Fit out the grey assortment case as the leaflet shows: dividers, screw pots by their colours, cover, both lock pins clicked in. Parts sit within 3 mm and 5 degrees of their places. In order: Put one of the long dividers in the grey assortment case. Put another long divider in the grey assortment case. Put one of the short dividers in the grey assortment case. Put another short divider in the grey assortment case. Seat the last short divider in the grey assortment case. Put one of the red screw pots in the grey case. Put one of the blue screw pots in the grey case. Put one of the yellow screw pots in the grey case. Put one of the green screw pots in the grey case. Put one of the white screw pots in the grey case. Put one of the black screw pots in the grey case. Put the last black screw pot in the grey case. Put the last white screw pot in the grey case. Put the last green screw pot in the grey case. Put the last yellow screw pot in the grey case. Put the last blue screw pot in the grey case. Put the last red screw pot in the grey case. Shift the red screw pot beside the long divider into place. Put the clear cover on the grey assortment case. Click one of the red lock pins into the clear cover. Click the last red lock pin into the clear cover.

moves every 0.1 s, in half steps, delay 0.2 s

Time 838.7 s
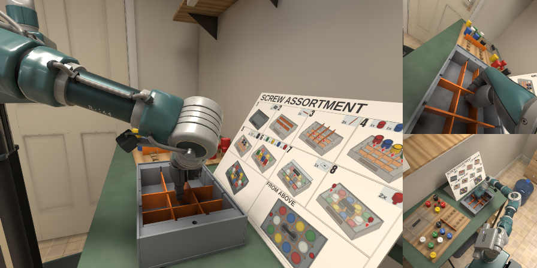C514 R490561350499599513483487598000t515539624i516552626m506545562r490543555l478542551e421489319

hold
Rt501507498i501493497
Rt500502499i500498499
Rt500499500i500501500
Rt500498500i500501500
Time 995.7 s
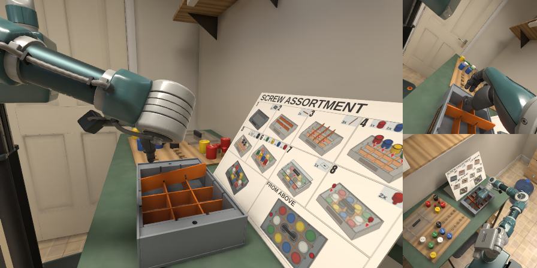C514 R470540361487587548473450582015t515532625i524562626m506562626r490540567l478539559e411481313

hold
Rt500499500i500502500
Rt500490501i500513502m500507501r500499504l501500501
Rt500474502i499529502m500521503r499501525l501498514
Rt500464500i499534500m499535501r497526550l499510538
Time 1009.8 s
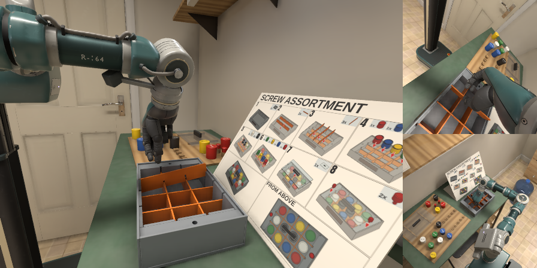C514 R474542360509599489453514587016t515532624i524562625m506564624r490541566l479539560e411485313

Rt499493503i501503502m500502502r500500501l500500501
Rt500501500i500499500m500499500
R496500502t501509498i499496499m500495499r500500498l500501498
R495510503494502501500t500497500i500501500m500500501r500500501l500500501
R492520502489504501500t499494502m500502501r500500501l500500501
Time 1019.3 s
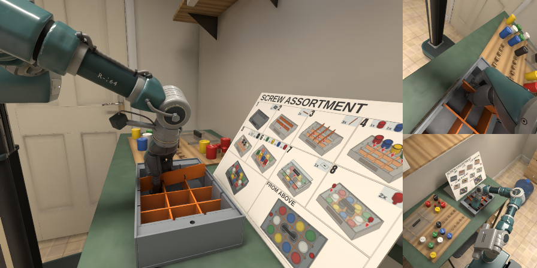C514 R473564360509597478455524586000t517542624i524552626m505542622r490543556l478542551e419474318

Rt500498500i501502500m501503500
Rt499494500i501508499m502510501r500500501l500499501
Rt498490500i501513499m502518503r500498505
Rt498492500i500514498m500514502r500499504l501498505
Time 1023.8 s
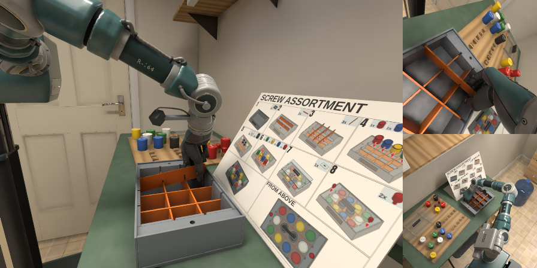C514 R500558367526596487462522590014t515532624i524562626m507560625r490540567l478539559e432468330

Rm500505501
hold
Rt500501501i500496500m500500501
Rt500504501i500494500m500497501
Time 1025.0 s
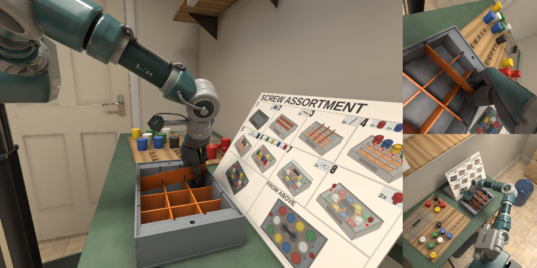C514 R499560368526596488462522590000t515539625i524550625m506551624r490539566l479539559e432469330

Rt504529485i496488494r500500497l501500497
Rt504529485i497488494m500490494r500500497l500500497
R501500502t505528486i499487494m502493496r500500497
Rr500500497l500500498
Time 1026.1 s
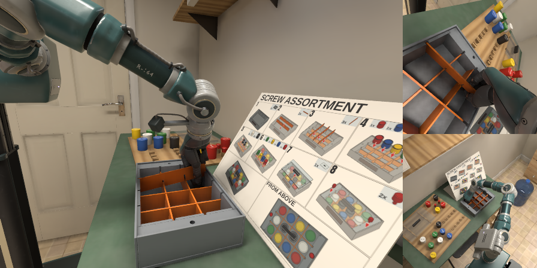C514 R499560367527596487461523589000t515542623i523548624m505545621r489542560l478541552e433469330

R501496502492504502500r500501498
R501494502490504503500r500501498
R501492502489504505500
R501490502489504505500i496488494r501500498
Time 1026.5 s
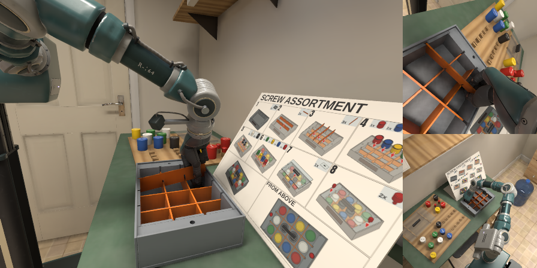C514 R499560367526595483461526588000t515543623i523549625m505545622r489543558l478542551e433468331

R502490504488506504500
R502490504i497486493
hold
hold
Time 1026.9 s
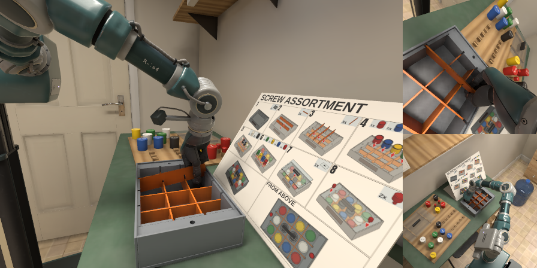C514 R499560367524594478462530587000t515543623i519550625m505546622r490543556l478542550e435466333

R504490503496504500500
R504490503490504498500
R502490504487504497500
R502490504487506497500
R502490504487506497500t503525487
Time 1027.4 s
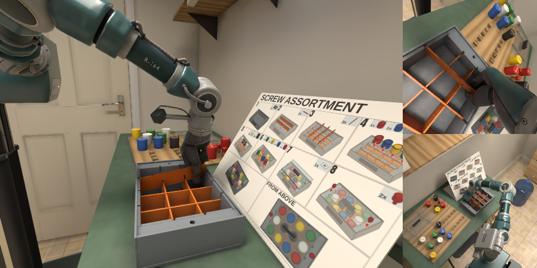C514 R499559367525593474462534586000t515544623i518551625m505546622r490543556l478542550e435464333

R504490503487504497500
R504492503490504498500
hold
hold
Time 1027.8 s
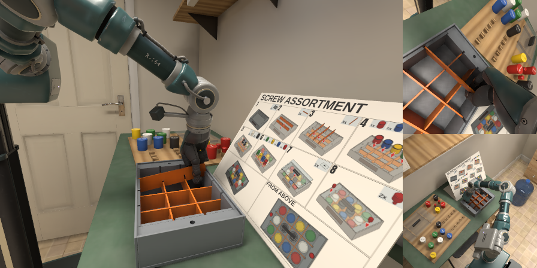C514 R499559367527591468464540584000t515545623i517551625m505547623r490543555l478542550e435462335

R504490503492504502500
R504490503486506503500
R504490503481506503500t502524488i502483492m500490494
R505490502483506502500
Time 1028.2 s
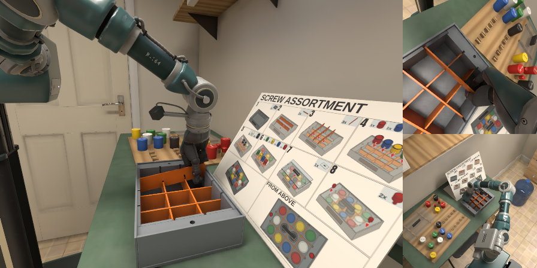C514 R499559367527590466465542583000t516545623i517552625m505547623r490543555l478542550e436461336

R504490500487506502500
hold
Rt500522489i498479491
hold
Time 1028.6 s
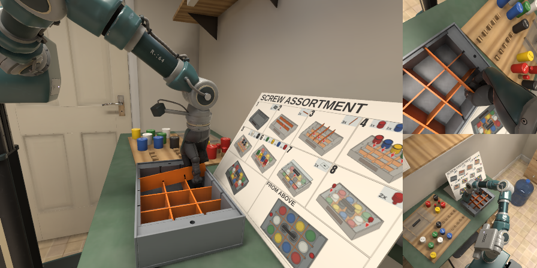C514 R499559367527588461465547581000t517546622i521554626m506548624r490542554l478542550e437460338

hold
R504490503489506505500e517486529
R502488504485506505500i494478489
R500488504483506506500
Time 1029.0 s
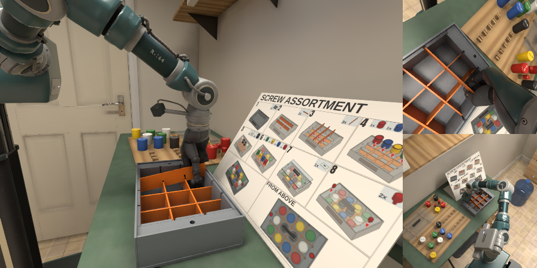C514 R499559367527588461465547581000t517545622i524554627m506548624r490542554l478542550e437459338

R500488504483508506500t500522489i494479490
hold
R499488503
Rt500521490i493477490m498488492
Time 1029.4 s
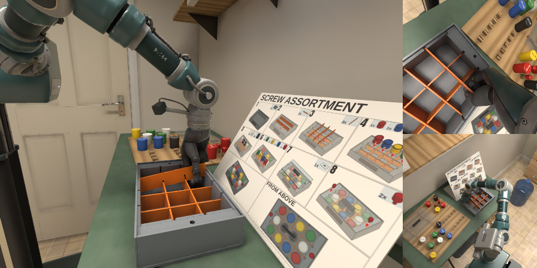C514 R499559367526586457465550579000t518545622i525555627m506549624r490542553l478542550e439458341

hold
Ri493476489
Ri494475487
R500488504487506505500
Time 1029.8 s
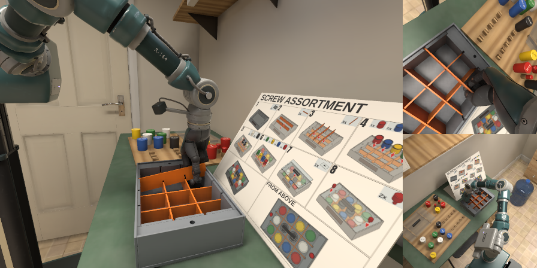C514 R499559367525587457465550579000t518545623i524555627m507549624r490542553l478542550e439458341

R500488504485506505500i495476488
R500488504480506506500i495477489
R500486504479506506500
R500486504479506506500
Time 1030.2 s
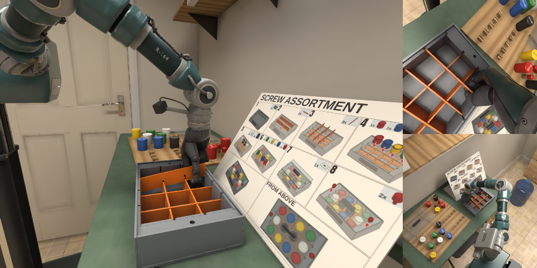C514 R499558367525586455464551578000t518545623i524556627m507549624r490542553l478542550e439457342

R500488504480508506500
Rt499520491i493474488
hold
hold
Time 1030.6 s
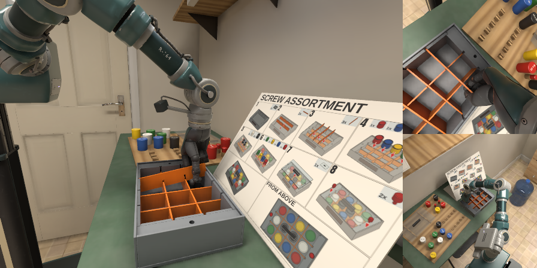C514 R499558366525584452465554576000t518545623i525557627m507549624r490542552l478542550e440456344

R500490504493506504500
R501492502502506504500
R501494502507504501500
R501496502509504500500t500519491i494474487
R502498504519504497500i493473485
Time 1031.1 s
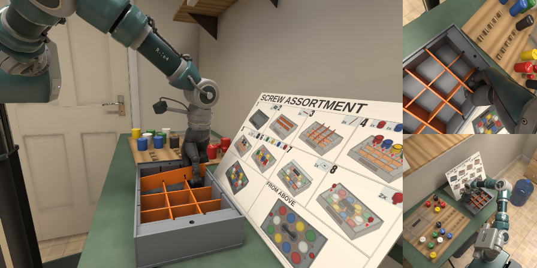C514 R499559367525587458465549580000t518546623i524555627m507548624r490542553l478542551e438458340

R500502504529502494500
R501504506533502490500t501520491i494476487m498491494
R499502507532504488500t502523488i496485493
R499500507526510489500i496486494
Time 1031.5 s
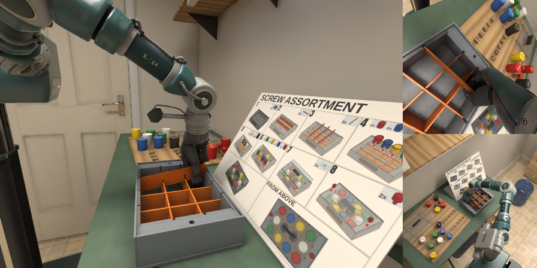C514 R499560367529592476468534588000t517544623i523550625m506545622r490543555l478542551e432465331

R500498509521514492500t502526486i495487494m498493496
R498494510511516499500i493488495
R500492509503514505500i494487494
R500492509495510512500i495485493
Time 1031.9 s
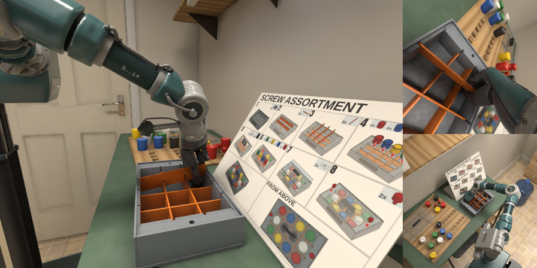C514 R500560367533593487477522595000t517544623i524550625m507544622r490544555l478542551e427470324

R501492506493504513500t502527487
R501494506496502509500i493488495
hold
Rm498492495
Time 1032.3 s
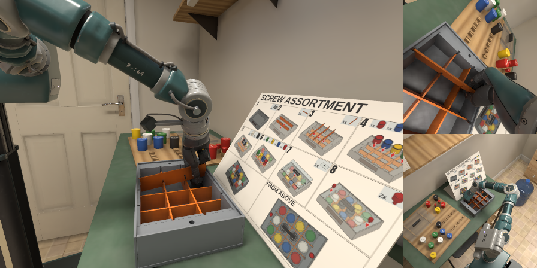C514 R499560367527595483478523595000t518543623i527548625m507545622r490543555l478542550e430468327

Rt501528485
hold
R501492506494502505500
R500490504488502508500i492487493
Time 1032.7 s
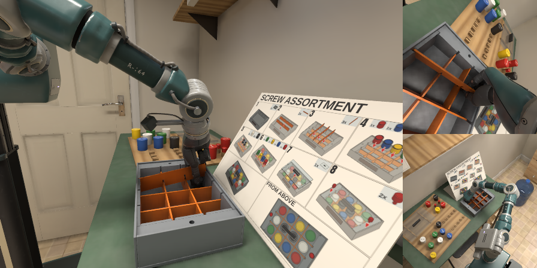C514 R499560367526595483478523595000t517544624i527549625m506544622r490543555l478542550e430468327

R502488504487502509500
R502486504487504509500
R501486502486504512500
R501484502486504512500
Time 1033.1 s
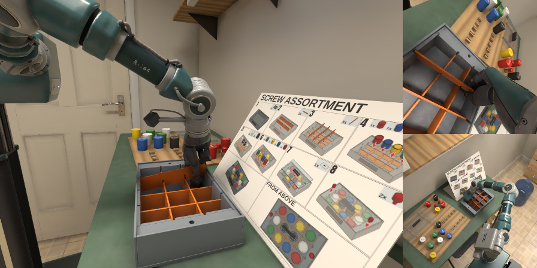C514 R499559367523595478477527593000t517544623i527549625m506545623r490543554l478542550e432466330

Rt501527486i491484493m499489493
R499486503492504506500
hold
Rt501526487i491481491m499488492
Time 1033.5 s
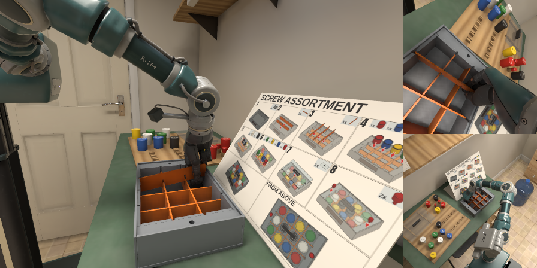C514 R499559367520594474477530592000t518545623i528552626m506547624r490542554l478542550e433465332

hold
hold
R501486502489502505500
R501486502483504506500
R502484499479504506500t501525487m499486491
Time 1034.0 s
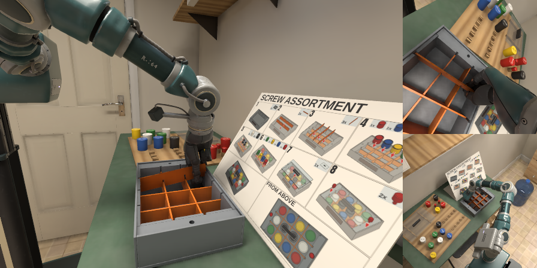C514 R499559367519594473476532592000t517545623i525553626m505548624r490542554l478542550e434464332

R502484499481504507500
R502486499485504505500t501523488i493477490m499484489
hold
hold
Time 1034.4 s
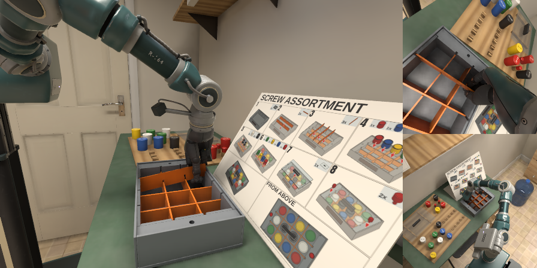C514 R499558366518592464476539589000t517547623i525556627m506550626r490542553l478542550e436461336

R499492503506502504500t500522489i493475489m498483488
R497498504518500500500
R496502505525500492500
R494506505522498486500
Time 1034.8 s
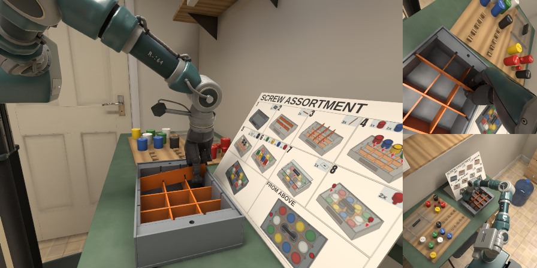C514 R499559366519594471477533591000t518546623i526554627m506549625r490542554l478542550e434464333

R494504505515488490500t500523488i492480491m498486490
R495504503506478499500i493483492m498488491
R496502505501482502500t501526487m498488492
Rm499491495
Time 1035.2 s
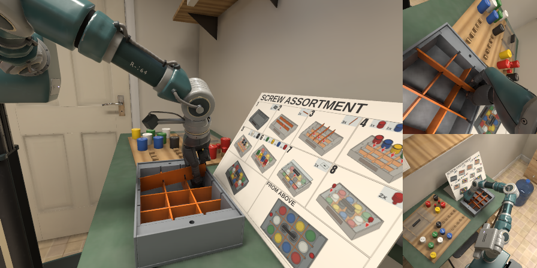C514 R499560367526595484472524593000t516545623i524551626m506545622r490543555l478542551e431469328

Rt503527486
hold
Rt502521490i497487494m499494496
Rt501507497i499495498m500498498
Rt500499500i501500500m500501500
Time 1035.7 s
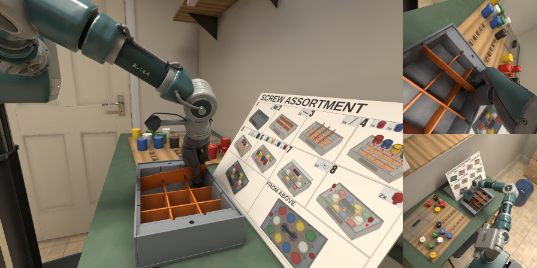C514 R499560367527595485468524592000t516545623i522551626m506544623r490543555l478542551e431469328

Rt499499500i501501500
Rt499499500i500501500m500502500
Rt499499500i500503500m500503500
Rt498495500i500506500m501509501r500500502l500499501
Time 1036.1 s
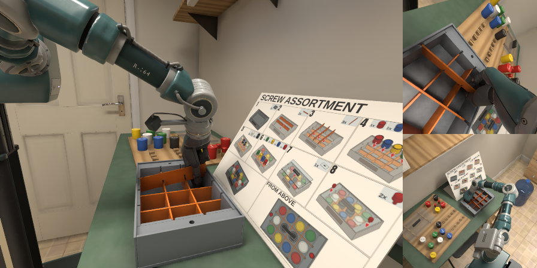C514 R499560367527595485468524592000t517542624i523554626m506545623r490543555l478542551e431469328

Rt498489500i500506499m501511501r500498505
Rt497487500i500507500m501513503r500498509l500499504
Rt499492500i501504499m500509502
Rt499499500i501502500m500507502r500499508l501499506
